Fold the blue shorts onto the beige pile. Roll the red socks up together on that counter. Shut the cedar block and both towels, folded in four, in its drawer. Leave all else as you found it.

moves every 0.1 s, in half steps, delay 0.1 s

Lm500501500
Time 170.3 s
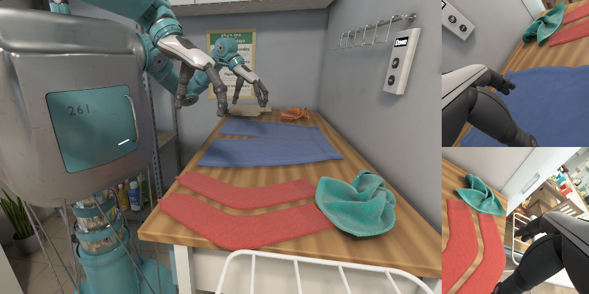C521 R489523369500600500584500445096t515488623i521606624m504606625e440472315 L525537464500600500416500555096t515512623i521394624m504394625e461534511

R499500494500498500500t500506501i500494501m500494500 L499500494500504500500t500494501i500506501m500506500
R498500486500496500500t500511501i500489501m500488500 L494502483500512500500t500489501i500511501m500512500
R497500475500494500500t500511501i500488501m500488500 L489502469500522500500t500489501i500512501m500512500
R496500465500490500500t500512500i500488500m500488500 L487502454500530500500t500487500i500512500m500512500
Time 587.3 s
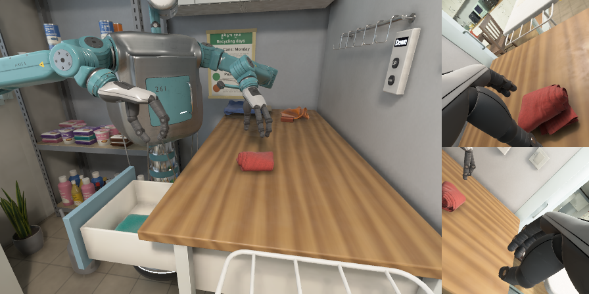C521 R469540378527596495595473483027t515525624i521568626m505568626e362508392 L532554435503600494455507589093t515508624i521399626m504399625e550518526

B495505559
B496505551
B496504542
B497503532
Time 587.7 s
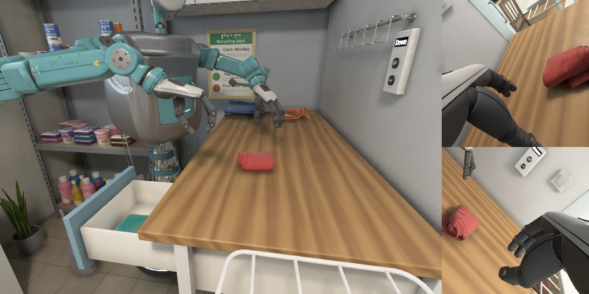C521 R491540390527596500596473499027t515525624i521568626m505568626e382508387 L543554457504600494441507580093t515508624i521399626m504399625e546518549

B498502522
B499501511
hold
hold
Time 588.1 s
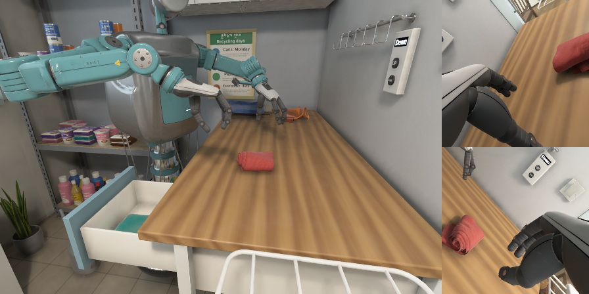C521 R496540394527596501596473503027t515525624i521568626m505568626e388508386 L546554463504600495437507578093t515508624i521399626m504399625e545518555

hold
hold
L502500502
L510498515500498500500
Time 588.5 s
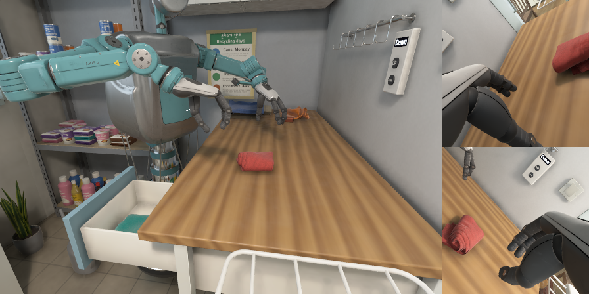C521 R496540394528596501596472503027t515525624i521568626m505568626e388508386 L546554463504600495438507578093t515508624i521399626m504399625e545518555

L522498533500494500500
L536498556500490500500
L546498572500488500500
L550498578500488500500
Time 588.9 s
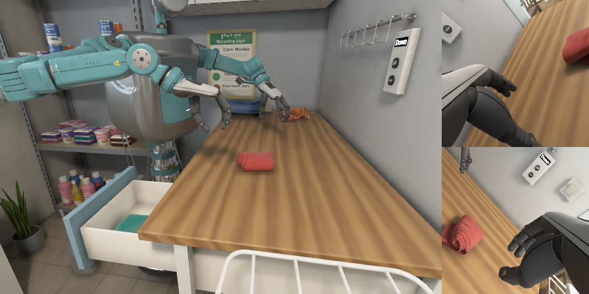C521 R496540394528596501596472503027t515525624i521568626m505568626e388508386 L553553473505600495433507574093t515508624i521399626m504399625e545517566

L548498578500488500500
L545498580500486500500e489478577
L545498580500486498500
L545498580500488498500
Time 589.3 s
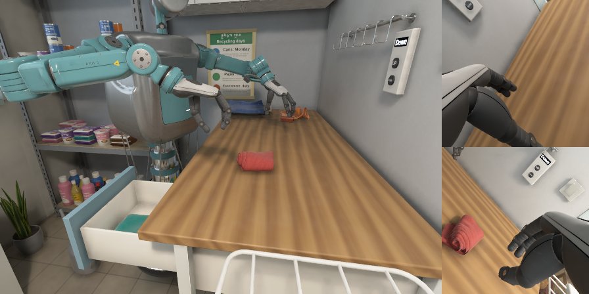C521 R496540394528596501596472503027t515525624i521568626m505568626e388508386 L563552490506600495426508567093t515508624i521399626m504399625e542513583

L543500579500488500500
L541498581500486500500
L539500581500486500500
L539500581500486500500
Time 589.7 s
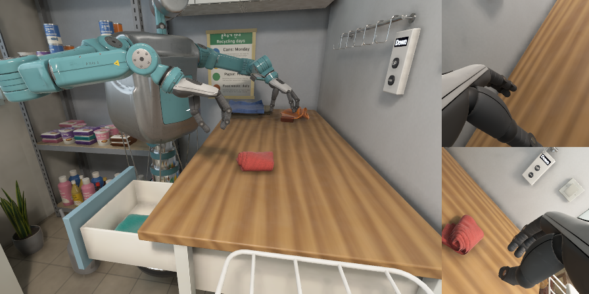C521 R496540394528596501596472503027t515525624i521568626m505568626e388508386 L571552508507600495420508559093t515508624i521399626m504399625e536508597

L537500581500488500500
L535500582500488500500
L535502582500486500500
L533504582500486500500
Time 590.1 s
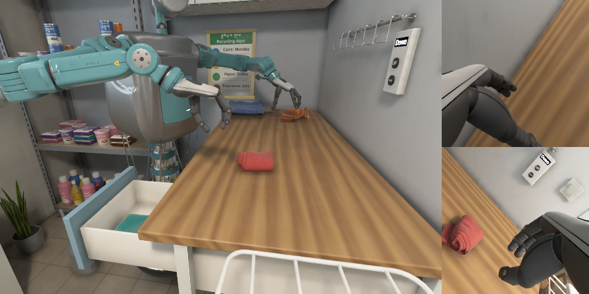C521 R496540394528596501596472503027t515525624i521568626m505568626e388508386 L579552525507600495415508551093t515508624i521399626m504399625e529503609

L531508582502488500500
L531512584502488502500
L531518584502486502500
L531522584502486502500
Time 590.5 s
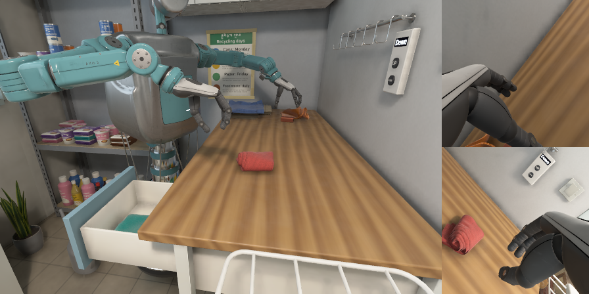C521 R496540394528596501596472503027t515525624i521568626m505568626e388508386 L585555543506600497410507543093t515508624i521399626m504399625e521497616

L527524582502488502500
L520518569500490502500
L515514550500492502500
L507508525
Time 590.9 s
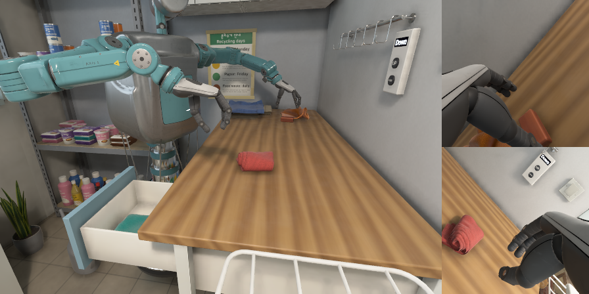C521 R496540394528596501596472503027t515525624i521568626m505568626e388508386 L590559558505600497407505536093t515508624i521399626m504399625e517493620

hold
L500500500
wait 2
L504508500
L506516501502500502500
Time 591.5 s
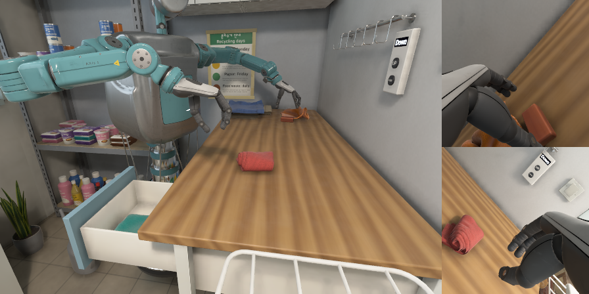C521 R496540394528596501596472503027t515525624i521568626m505568626e388508386 L590560559505600498407505536093t515508624i521399626m504399625e517493620

L508526503
L510530503502500502500
L510532503502500504500
L510532503502500504500
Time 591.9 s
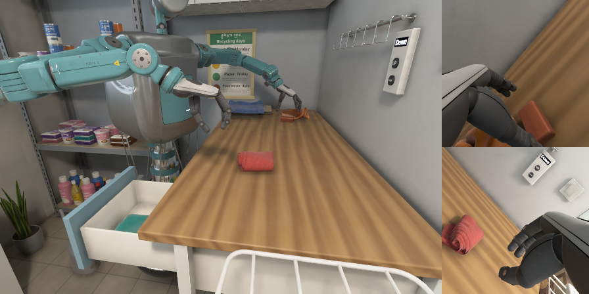C521 R496540394528596501596472503027t515525624i521568626m505568626e388508386 L592566560502600499407503536093t515508624i521399626m504399625e519496618

L506530503502500502500
L502528500502500502500
L502526500
L500524500
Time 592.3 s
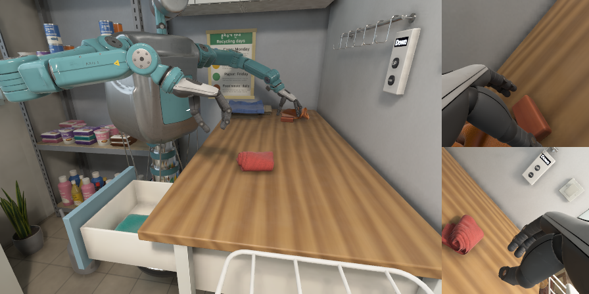C521 R496540394528596501596472503027t515525624i521568626m505568626e388508386 L593572560501600500407500536093t515508624i521399626m504399625e521498616

L500524500
L500522502
L500518500
L500512500
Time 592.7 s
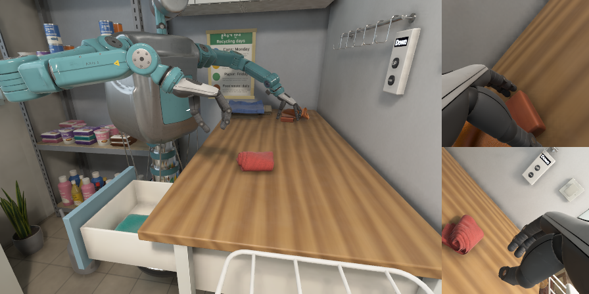C521 R496540394528596501596472503027t515525624i521568626m505568626e388508386 L593577560500600500407500536093t515508624i521399626m504399625e522500616

hold
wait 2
Lt500496500i500503500m500505500
hold
Lt500496500i500503500
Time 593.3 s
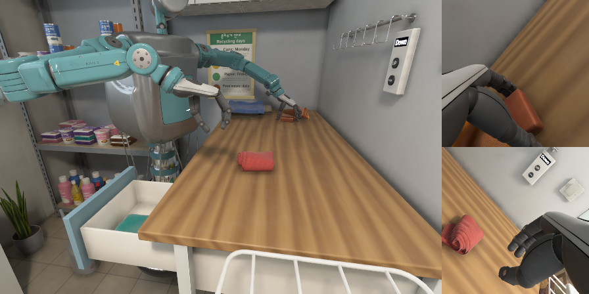C521 R496540394528596501596472503027t515525624i521568626m505568626e388508386 L593577560501600500407500536089t515505625i521401626m504402625e522500615

Lt500496500i500503500m500505500
Lt500496500m500505500
Lt500496500i500503500m500505500
Lt500496500m500505500
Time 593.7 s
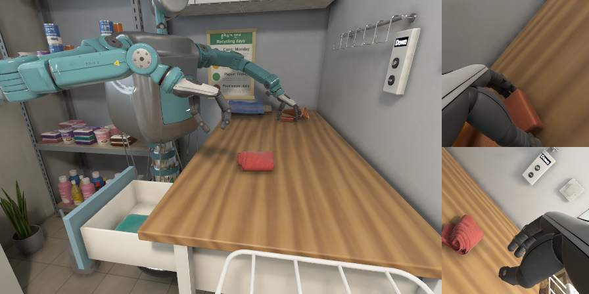C521 R496540394528596501596472503027t515525624i521568626m505568626e388508386 L593577560501600500407500536078t515500625i521405626m504408625e522500615

Lt500496500i500502500m500505500
Li500502500m500505500
Lt500497500m500505500
Lt500496500i500502500m500505500
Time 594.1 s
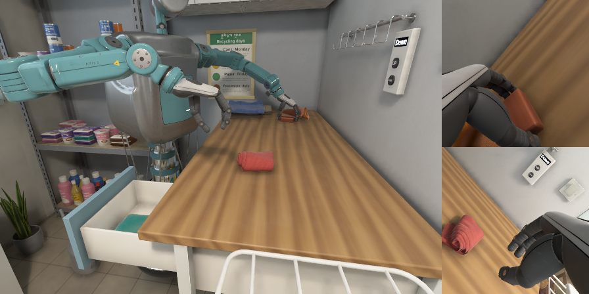C521 R496540394528596501596472503027t515525624i521568626m505568626e388508386 L593577560501600500407500536071t515497625i521407626m504413625e522500615

Lt500501500m500500499
Li500502500m500499500
hold
Li500502499
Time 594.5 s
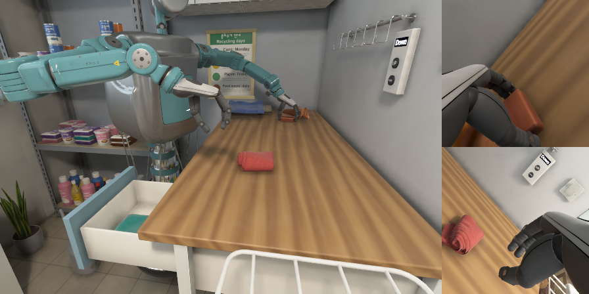C521 R496540394528596501596472503027t515525624i521568626m505568626e388508386 L593577560501600500407500536071t515498625i521411625m504413626e522500615

Lt500501500
Li500503500
Li500505500
Li500506500
Lt500501500
Lt500499500i501500500
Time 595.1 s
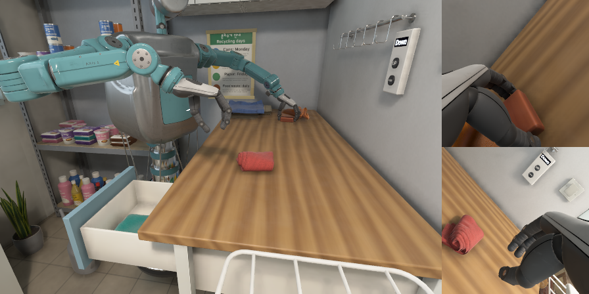C521 R496540394528596501596472503027t515525624i521568626m505568626e388508386 L593577560501600500407500536070t515499625i521416625m504413626e522500615

Lt500491500i500504500m500503499
Lt501483500i500508500m500506499
Lt501479499i499513499m500507499
Lt501481500
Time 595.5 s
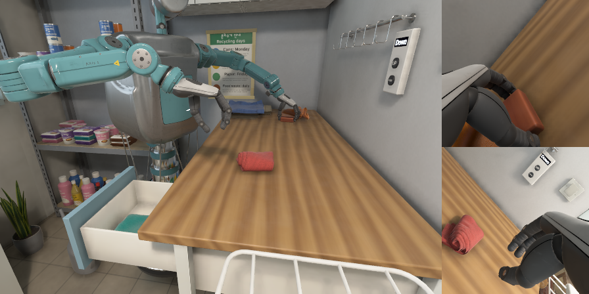C521 R496540394528596501596472503027t515525624i521568626m505568626e388508386 L593577560501600500407500536065t515495625i521416625m504415625e522500615

Lt501480499i499516498m500508499
Lt501480499
Li500515499
Lt501479499
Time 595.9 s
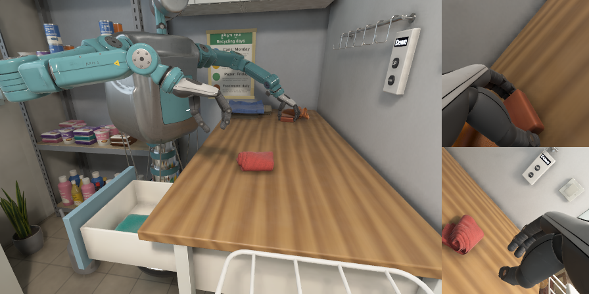C521 R496540394528596501596472503027t515525624i521568626m505568626e388508386 L593577560501600500407500536065t516496625i521416625m504416625e522500615

hold
hold
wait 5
L500486500
L500472500
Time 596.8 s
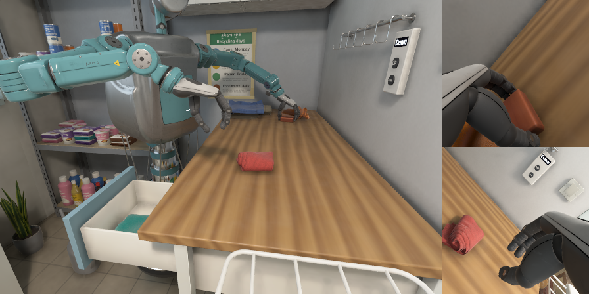C521 R496540394528596501596472503027t515525624i521568626m505568626e388508386 L593576560500600500407500536065t516496625i521416625m504416625e522500616

L500456500
L500446500
L500444500
L500450500500502502500
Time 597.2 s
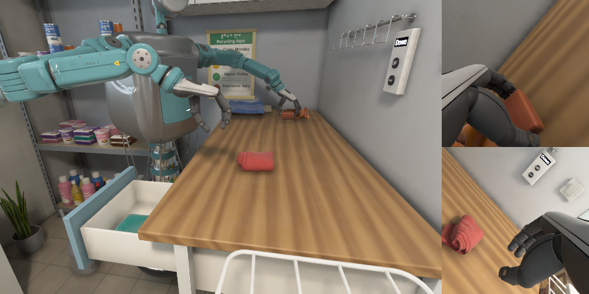C521 R496540394528596501596472503027t515525624i521568626m505568626e388508386 L593567560501600500407501536065t516496625i521416625m504416625e520496617

L500460500500500502500
L498472498
L496478485500496500500
L489482471500494500500
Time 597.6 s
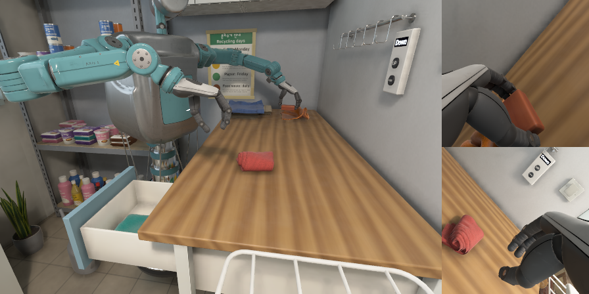C521 R496540394528596501596472503027t515525624i521568626m505568626e388508386 L593560560500600500407500535065t516496625i521416625m504416625e519495618

L481486452500492500500
L475486435500492500500
L471488420500492500500
L466488410500494500500e539528460
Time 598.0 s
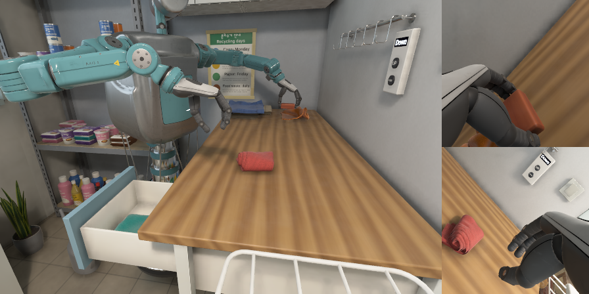C521 R496540394528596501596472503027t515525624i521568626m505568626e388508386 L588556548500600500405500530065t516496625i521416625m504416625e524499614

L461490403500494500500e546526447
L457490399500492500500
L455494398500492500500
L455494400500494500500
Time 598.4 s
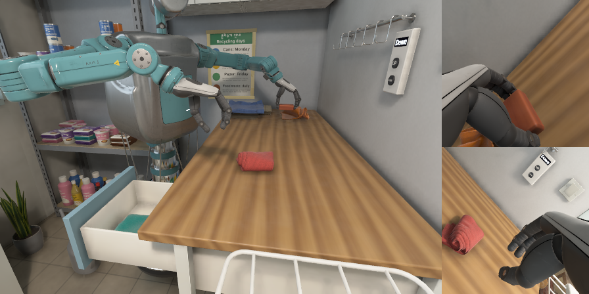C521 R496540394527596501596473503027t515525624i521568626m505568626e388508386 L580554527500600500403500525065t516496625i521416625m504416625e534506601

L456496407500494500500
L457496415500492500500
L456498423500492500500
L455500431500494500500e523518424
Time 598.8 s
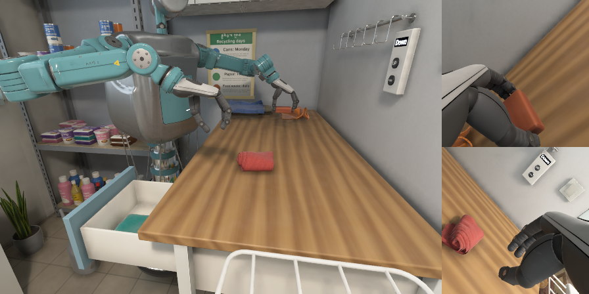C521 R496540394527596501596473503027t515525624i521568626m505568626e388508386 L571553508500600500402500519065t516496625i521416625m504416625e541513584

L455502437500494502500e518514428
L453500438500494500500e512514425
L448500440500494500500
L444500441500494500500
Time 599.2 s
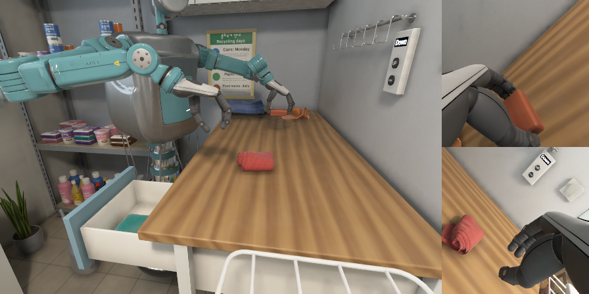C521 R496540394528596501596472503027t515525624i521568626m505568626e388508386 L561553494500600500401500515065t516496625i521416625m504416625e545516568

L440502443500492500500e503510420
L438502445500492500500e503492420
L436502446500494502500e503478422
L431502448500494502500e499470419
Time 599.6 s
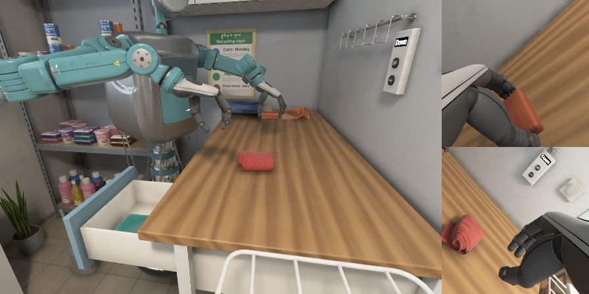C521 R496540394527596501596473503027t515525624i521568626m505568626e388508386 L548554482500600500400500509065t516496625i521416625m504416625e545515551

L429502450500494500500e493464417
L427502452500494500500e488458414
L425504453500492500500e482454413
L423506455500492502500e476454413
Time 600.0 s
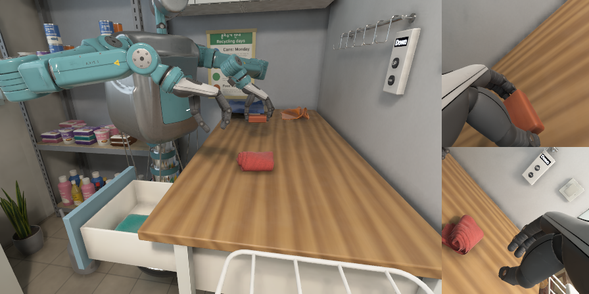C521 R496540394528596501596472503027t515525624i521568626m505568626e388508386 L533554471500600500400500504065t516496625i521416625m504416625e543507533

L423504455500494502500e467452414
L420506457500494500500e459456415
L416506460500494500500e449480418
L417508465500494502500e446504427
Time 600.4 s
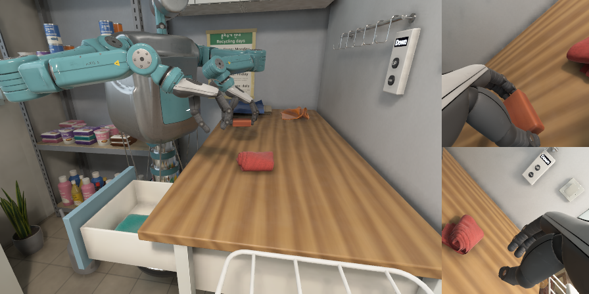C521 R496540394527596501596473503027t515525624i521568626m505568626e388508386 L516556461500600500400500499065t516496625i521416625m504416625e535499515

L431508470500494502500
L450506478
L473502489500498500500
L492500497
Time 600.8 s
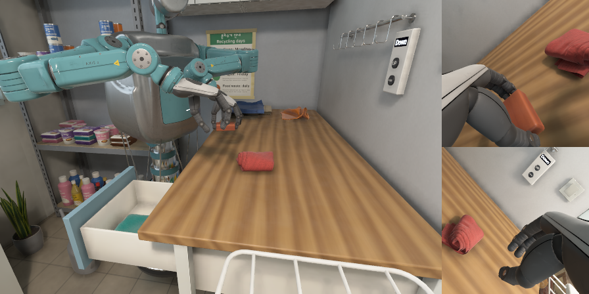C521 R496540394528596501596472503027t515525624i521568626m505568626e388508386 L503557455500600500400500496065t516496625i521416625m504416625e527501506

hold
hold
B500500497
B501499488
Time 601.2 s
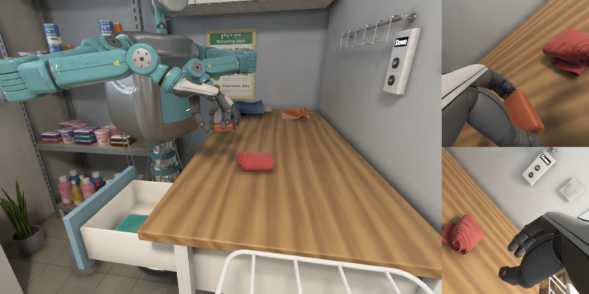C521 R495540394528596501596472502027t515525624i521568626m505568626e387508386 L502557455500600500400500495065t516496625i521416625m504416625e527501505

B502497475
B503495463
B504494452
B504493443
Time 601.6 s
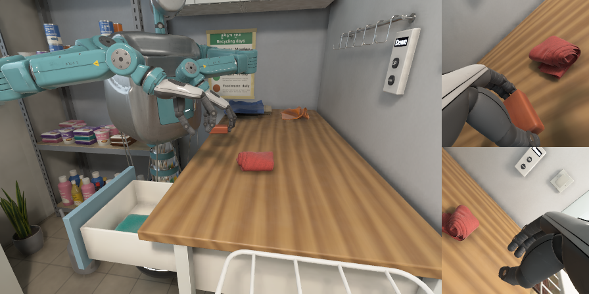C521 R481540384527596498596472492027t515525624i521568626m505568626e373508388 L495557445500600500400500506065t516496625i521416625m504416625e525501492

B504493436
B505492430
B505492427
B505492427
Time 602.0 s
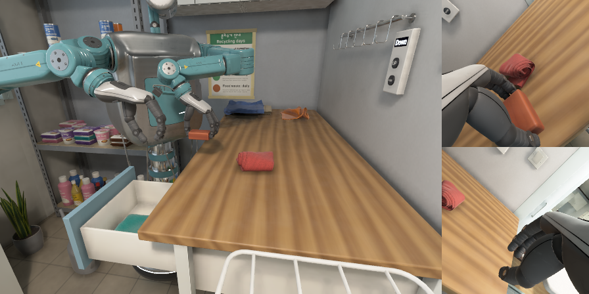C521 R451540371526596492592472472027t515525624i521568626m505568626e347508398 L478557428500600500404500528065t516496625i521416625m504416625e517501467

B505492429
B505492433
B505493439
B504494448
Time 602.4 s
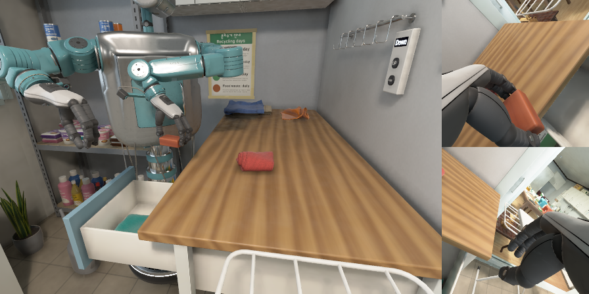C521 R420540365524596487584472453027t515525624i521568626m505568626e323508413 L457557414500600500412500547065t516496625i521416625m504416625e504501445

B503495458
B502496469
B502498481
hold
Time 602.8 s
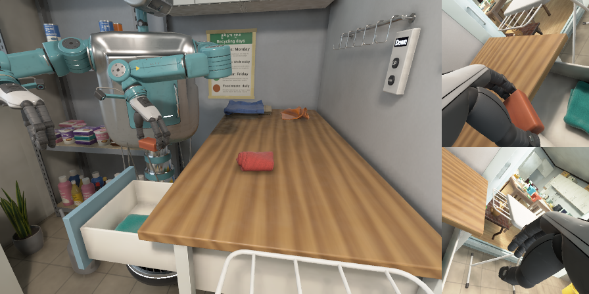C521 R404540364523596484579472445027t515525624i521568626m505568626e313508422 L446557410500600500417500556065t516496625i521416625m504416625e496501435

hold
hold
hold
hold
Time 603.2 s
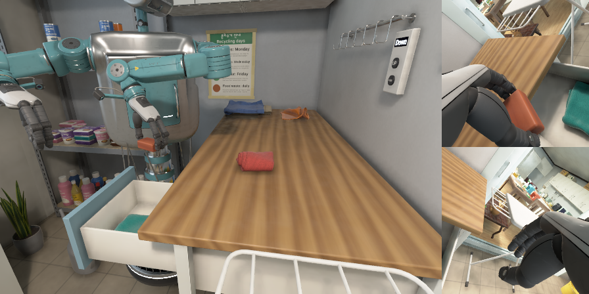C521 R404540364523596484579472445027t515525624i521568626m505568626e313508422 L447557410500600500417500556065t516496625i521416625m504416625e496501435

Lt500479499i499515499m501507500
hold
hold
L498516502500496500500
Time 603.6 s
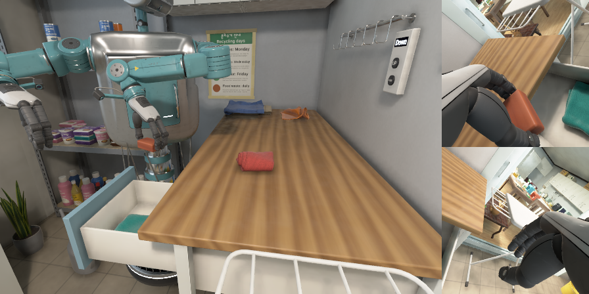C521 R404540364523596484579472445027t515525624i521568626m505568626e313508422 L447557410500600500417500556065t515496625i521416626m505416626e496501435

L497534506500494500500
L497554508500490500500
L497566508500486500500e487558509
L497574510500484500500e487568513
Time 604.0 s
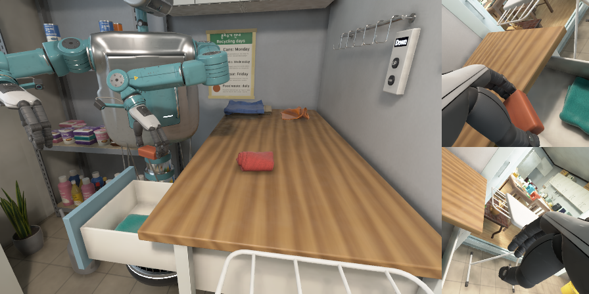C521 R404540364523596484579472445027t515525624i521568626m505568626e313508422 L446568411500600500413500550065t515496625i521417626m505416626e494509436

L497572508498486500500e486566517
L499570506498486500500e488564521
L502570504500488500500e489564525
L502570502500492500500e493564527
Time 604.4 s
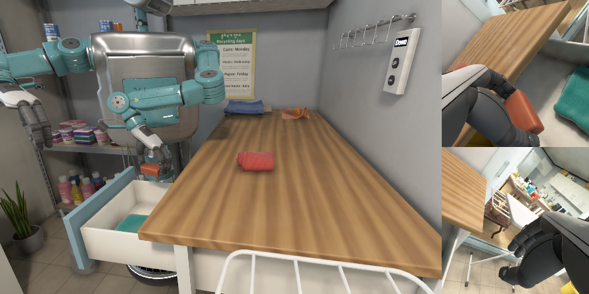C521 R404540364523596484579472445027t515525624i521568626m505568626e313508422 L446583412500600500409500540065t515496625i521417626m505416626e491523440

L504568500e495564530
L506566501e498562534
L508564501e498556534
L508560499e498548532
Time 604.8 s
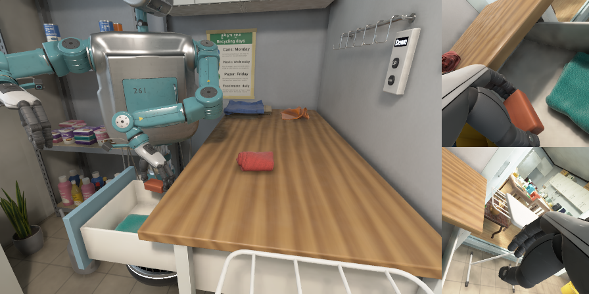C521 R404540364523596484579472445027t515525624i521568626m505568626e313508422 L447598412500600500408500539065t515496625i521417626m505416626e490536447

L510554497e499540530
L510550497e497534528
L510546499e497532528
L510542497e497528526
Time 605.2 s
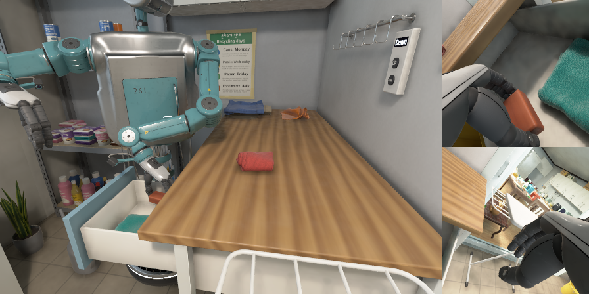C521 R404540364523596484579472445027t515525624i521568626m505568626e313508422 L449609412500600500408500539065t515496625i521417626m505416626e489544453

L510536497t502479499m500507499e498520518
L508528497e498512514
L506518497e499510510
Le501506506
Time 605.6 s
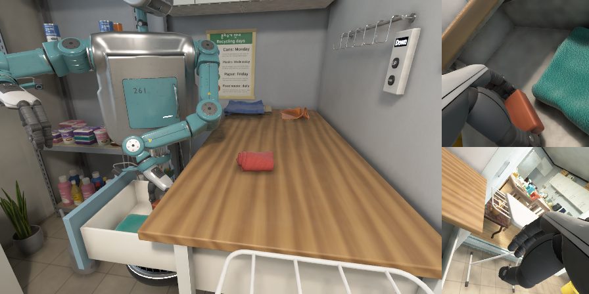C521 R404540364523596484579472445027t515525624i521568626m505568626e313508422 L451615411500600500408500539065t516496625i521416626m504416626e488548456

hold
L500500500
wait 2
L500502500
L500504500
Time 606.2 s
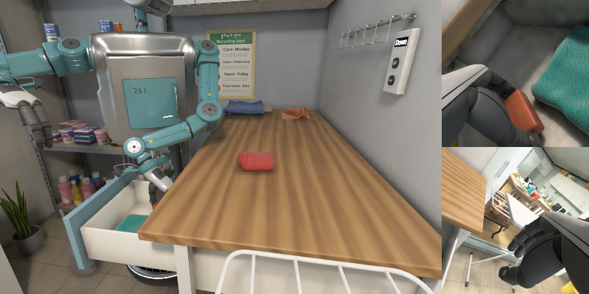C521 R404540364523596484579472445027t515525624i521568626m505568626e313508422 L452615411500600500408500539065t516496625i521416626m504416626e488548457

L500506500
L500508500
L500508500
L502508500
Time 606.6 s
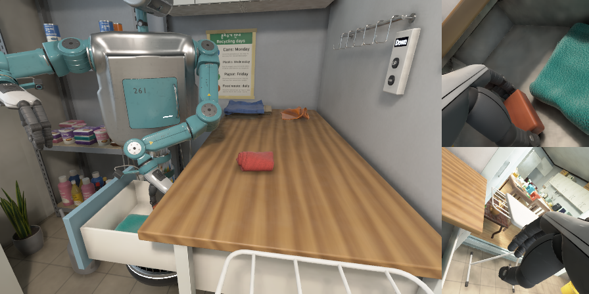C521 R404540364523596484579472445027t515525624i521568626m505568626e313508422 L452617411500600500408500539065t516496625i521416626m504416626e488549457

L502508500500500502500
L502508500
L500506500
L500506500
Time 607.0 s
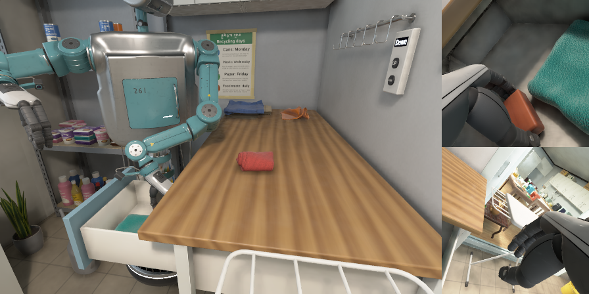C521 R404540364523596484579472445027t515525624i521568626m505568626e313508422 L452619411499600500408500539065t516496625i521416626m504416626e488549458

Le497506508
hold
hold
hold
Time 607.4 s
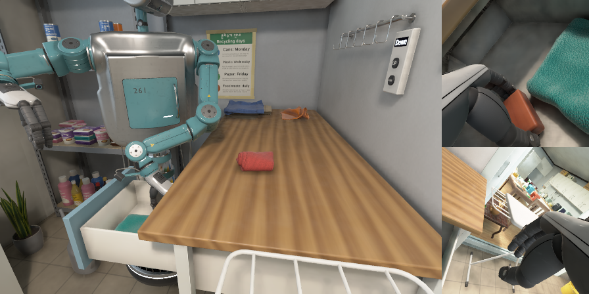C521 R404540364523596484579472445027t515525624i521568626m505568626e313508422 L452619411500600500408500539065t516496625i521417626m504416626e487550459

hold
L500502500
L500504500
L500506500
L500508500
